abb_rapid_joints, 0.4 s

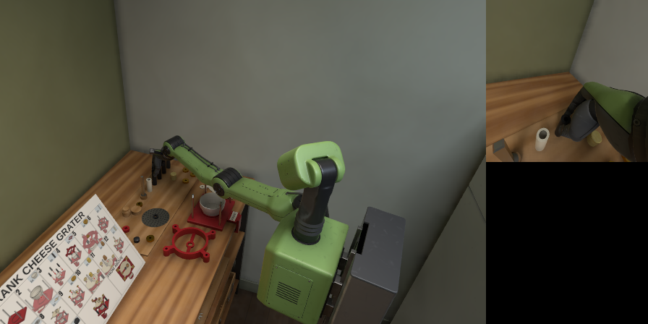R joints 71 16 29 -61 34, 784 -358 937, 18 21 -96, 74 -67 0, 6, tips 15 31 124, 16 60 125, 7 44 69, -10 40 60. Torso joints 635. Base. Camera -23 623 1849, 31 -77 -56, -90 -43 9
MoveAbsJ [70.6,16.3,29.3,-61.4,34.0], vmax, fine, tool0;
g_MoveTo 6.2;
Set_thumb [14.7,30.8,124.0];
Set_index [15.6,60.2,124.8];
Set_middle [6.7,44.0,68.9];
Set_ring [-10.2,40.4,60.3];
Set_torso [634.7];
Set_base [0.0,0.0,0.0];

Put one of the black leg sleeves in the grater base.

MoveAbsJ [71.7,16.4,30.5,-63.6,33.7], vmax, fine, tool0;
g_MoveTo 0.0;
Set_thumb [15.9,40.6,121.5];
Set_index [16.6,51.2,121.9];
Set_middle [6.7,44.0,64.7];
Set_ring [-10.2,41.4,56.9];
